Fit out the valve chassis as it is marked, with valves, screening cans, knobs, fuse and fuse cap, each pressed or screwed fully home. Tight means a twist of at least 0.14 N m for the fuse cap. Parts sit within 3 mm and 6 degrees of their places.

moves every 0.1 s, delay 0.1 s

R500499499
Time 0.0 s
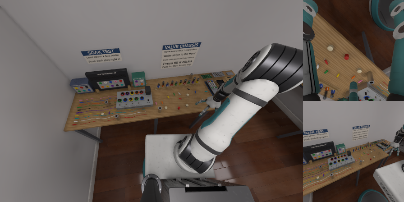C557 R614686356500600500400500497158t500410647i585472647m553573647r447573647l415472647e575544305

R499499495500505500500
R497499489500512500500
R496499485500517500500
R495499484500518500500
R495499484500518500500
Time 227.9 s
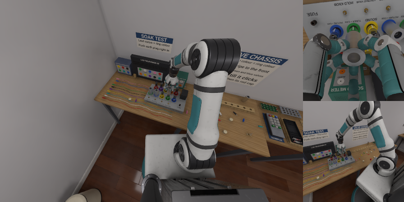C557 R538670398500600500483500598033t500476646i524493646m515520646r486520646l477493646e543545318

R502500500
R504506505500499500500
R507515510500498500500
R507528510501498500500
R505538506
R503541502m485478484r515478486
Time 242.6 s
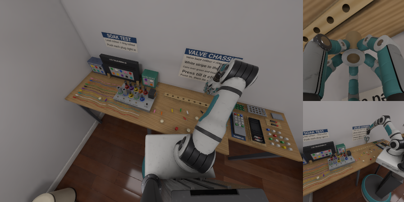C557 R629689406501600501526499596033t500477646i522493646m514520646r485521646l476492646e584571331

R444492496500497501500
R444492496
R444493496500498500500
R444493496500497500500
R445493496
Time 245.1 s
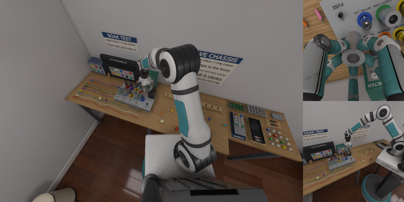C557 R482672396500600500505500600033t500477646i522493646m514520646r485520646l476492646e520552320

R479496498
R486497498500499501500
R493498498
hold
hold
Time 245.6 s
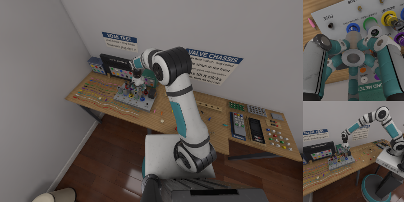C557 R471671395500600500503500600033t500477646i522493646m514520646r485521646l476492646e515554320

hold
hold
hold
R503499499
hold
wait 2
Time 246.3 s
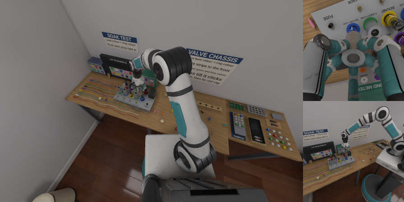C557 R471671395500600500503500600033t500477646i522493646m514520646r485521646l476492646e515554320

R506506504
R510515509
R509528509500501500500
R505538505
R503541501
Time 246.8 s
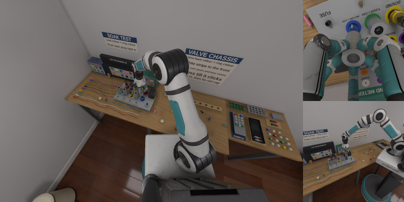C557 R474680398500600500504500600033t500477646i522493646m514520646r485521646l476492646e515557324

R502538499501500500500
R501530499
R501521499
R501510499
hold
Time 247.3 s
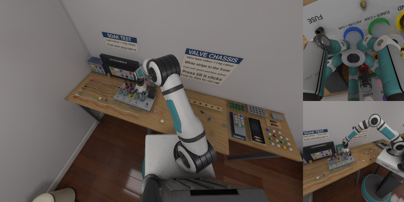C557 R475697398500600500504500600033t500477646i522493646m514520646r485521646l476492646e512566330

Rt499519490i475508485m485478486r515476483l527512482
hold
R501499499
R501504499
R501509499
R501511499
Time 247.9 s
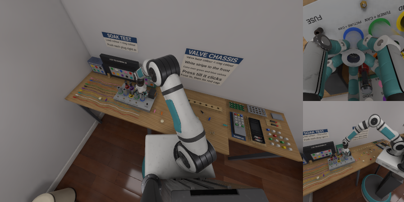C557 R474698398500600501504499600033t500477646i522493646m515520646r485521646l476493646e511567331

R501512498
R501515498i474508484m483478484r516478485l526508485
R501517499
hold
hold
